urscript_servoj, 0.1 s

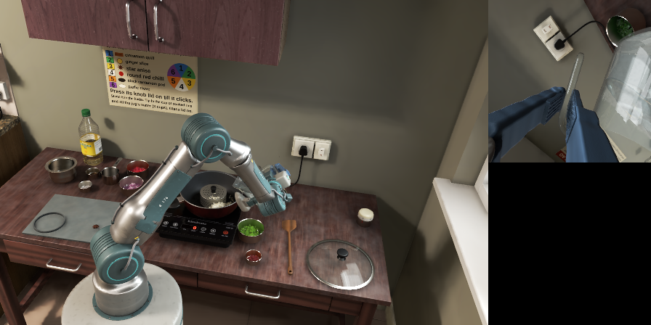R joints 76 35 113 -63 -66 -8, 378 -579 268, 92 -36 -12, 23 78 -59, 8. Torso joints 118. Base. Camera -858 -83 1142, 81 -24 -54, -26 -97 5
servoj([1.3337, 0.6070, 1.9649, -1.0972, -1.1484, -0.1310])
rq_move(232)
set_torso([0.118])
set_base([0.000, 0.000, 0.0000])

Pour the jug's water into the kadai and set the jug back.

servoj([1.3281, 0.5910, 1.9805, -1.0825, -1.1530, -0.1763])
rq_move(255)
set_base([0.000, 0.000, -0.0001])
